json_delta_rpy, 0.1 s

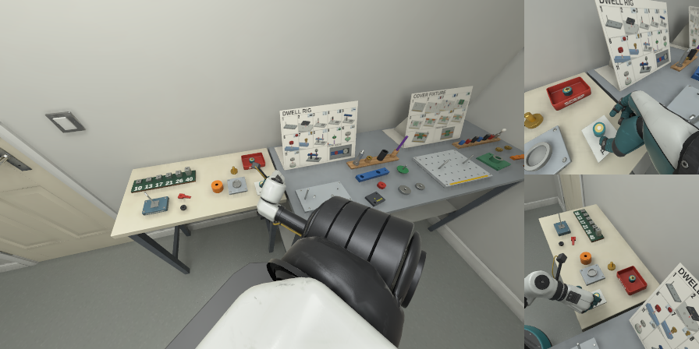R 371 -447 59, 55 0 -83, 0 -100 0, 27, tips 15 17 124, 15 76 125, 6 44 74, -10 40 66, -21 39 60. Base. Head -47 49. Camera 42 -62 694, 45 -48 -76, -74 -68 0

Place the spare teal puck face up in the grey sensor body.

{"arm": {"position": {"x": 5.3, "y": 1.0, "z": -7.2}}}
